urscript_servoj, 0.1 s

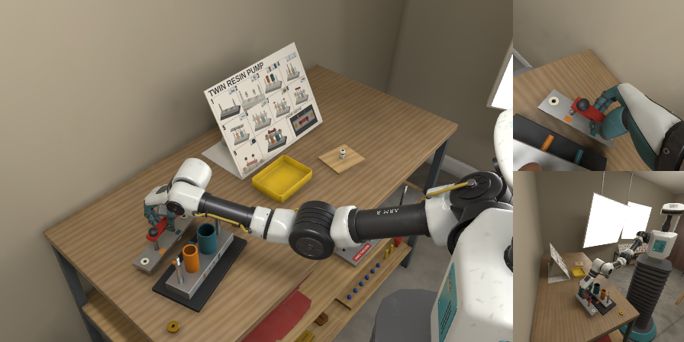R joints 55 6 42 -3 -60 11, 703 -318 96, 0 0 -100, 97 -24 0, 19, tips 15 29 124, 23 64 125, 6 64 125, -10 43 56, -22 42 51. Torso joints 383. Base. Camera 258 480 1061, 17 -73 -66, -97 -23 0
servoj([0.9558, 0.1099, 0.7383, -0.0463, -1.0427, 0.1866])
rq_move(204)
set_thumb([0.015, 0.029, 0.124])
set_index([0.023, 0.064, 0.125])
set_middle([0.006, 0.064, 0.125])
set_ring([-0.010, 0.043, 0.056])
set_little([-0.022, 0.042, 0.051])
set_torso([0.383])
set_base([0.000, 0.000, 0.0000])

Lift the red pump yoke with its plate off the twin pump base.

servoj([0.9510, 0.1088, 0.7159, -0.0516, -1.0083, 0.1915])
rq_move(243)
set_thumb([0.016, 0.044, 0.120])
set_index([0.023, 0.057, 0.123])
set_middle([0.005, 0.056, 0.122])
set_ring([-0.011, 0.043, 0.056])
set_base([0.000, 0.000, 0.0003])
